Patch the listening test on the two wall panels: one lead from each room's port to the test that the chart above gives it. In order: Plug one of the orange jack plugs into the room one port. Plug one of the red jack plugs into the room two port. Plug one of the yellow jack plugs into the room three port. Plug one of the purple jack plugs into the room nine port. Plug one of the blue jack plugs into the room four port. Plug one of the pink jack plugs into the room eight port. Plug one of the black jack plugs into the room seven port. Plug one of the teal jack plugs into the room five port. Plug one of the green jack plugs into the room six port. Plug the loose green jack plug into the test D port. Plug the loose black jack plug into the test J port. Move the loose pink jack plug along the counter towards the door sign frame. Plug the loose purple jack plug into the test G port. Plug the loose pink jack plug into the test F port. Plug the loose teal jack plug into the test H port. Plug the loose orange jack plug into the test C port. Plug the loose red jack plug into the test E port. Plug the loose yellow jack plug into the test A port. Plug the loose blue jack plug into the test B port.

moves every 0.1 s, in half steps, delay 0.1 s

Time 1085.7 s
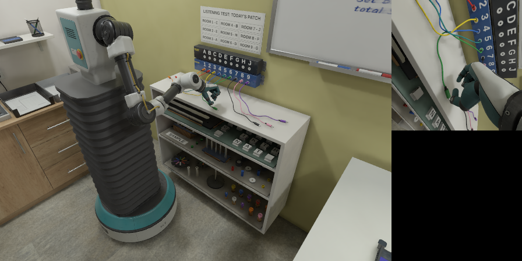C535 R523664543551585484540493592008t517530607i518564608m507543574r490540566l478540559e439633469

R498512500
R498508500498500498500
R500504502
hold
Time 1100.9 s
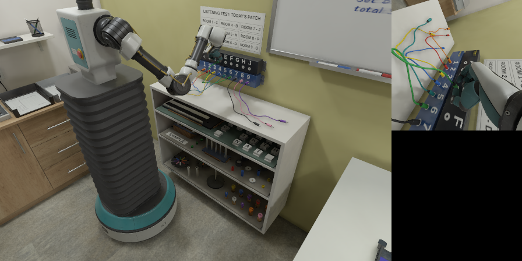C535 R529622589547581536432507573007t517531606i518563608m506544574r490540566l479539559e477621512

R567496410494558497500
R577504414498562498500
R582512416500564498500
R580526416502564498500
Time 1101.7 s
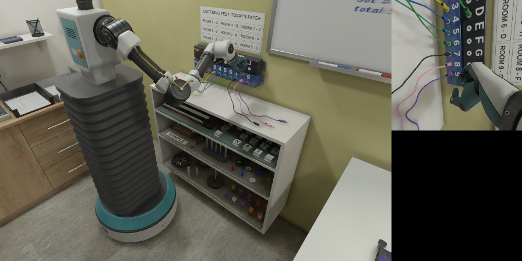C535 R562632549558580485516507599008t517531606i518563608m506544574r490540566l479539559e479616482

R548570400507552495500
R537570394505550495500
R527570393506548497500
R514568395506544497500
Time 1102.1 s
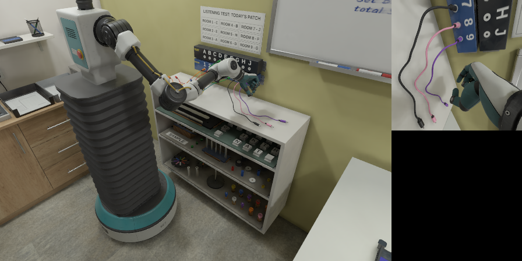C535 R573647526551580468552501585008t517531606i518563608m506544574r490540566l479539559e475615473

R506562400506540497500
R498554413505532497500
R495546431505524497500
R492538453504516499500
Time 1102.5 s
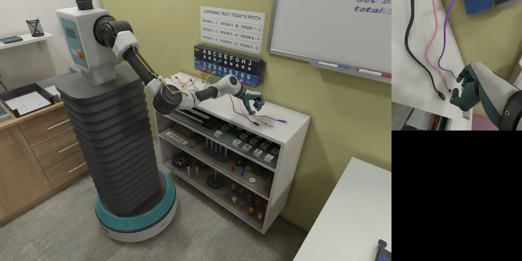C535 R574660505543580459573496568008t517531606i518563608m506544574r490540566l479539559e470614464

R494532471502510500500
R495520489500506500500
R498510500
R500502502
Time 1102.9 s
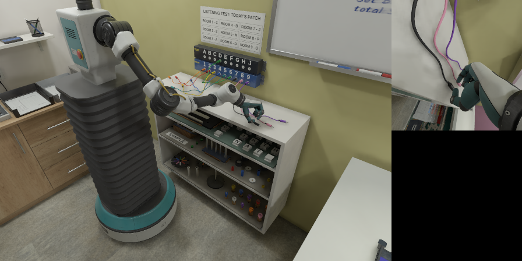C535 R573667500541581457577494563008t517531606i518563608m506544574r490540566l479539559e468615463

hold
hold
R496504499502498502500
R494512499
R496514501
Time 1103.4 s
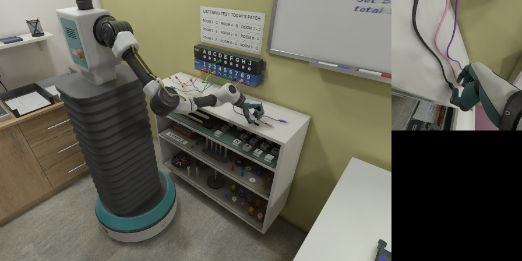C535 R573668500540581458577495563008t517531606i518563608m506544574r490540566l479539559e468616464

R497514504
R498510502
R498506500
hold
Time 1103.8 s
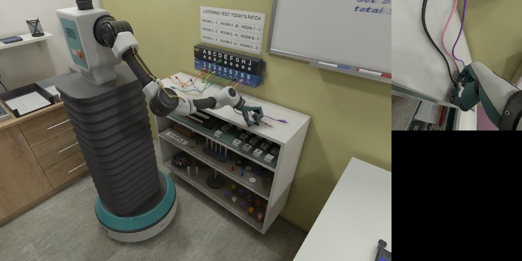C535 R573671500540582458577495564008t517531606i518563608m506544574r490540566l479539559e467618465

hold
Rt501504501i501495500
hold
Ri501495500
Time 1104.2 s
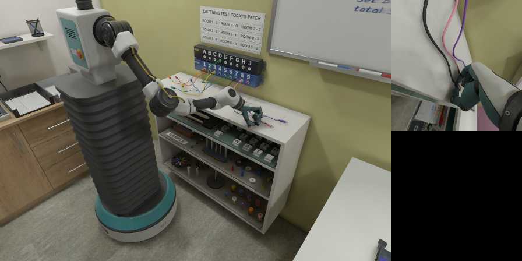C535 R573671499540582458577495564004t517533606i518561608m506544574r490540566l479539559e467618465

Rt500502500i500495500
Rt501499500i500499500
Rt501501498i500497498m500500499r500500499
Rt501505497i501494496m500500497r500500497l500500498
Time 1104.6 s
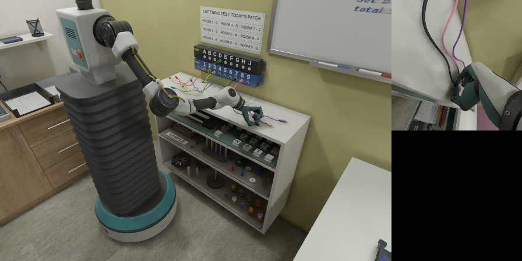C535 R573671500540582458577495564002t517534606i518558608m506544574r490540566l479539559e467618465

Rt501507496i501492495l501500497
Rt501507497i501492496m500500497r500500497
Rt501508497i502491496m500500497r500500497l501501497
Rm500500497r500500497
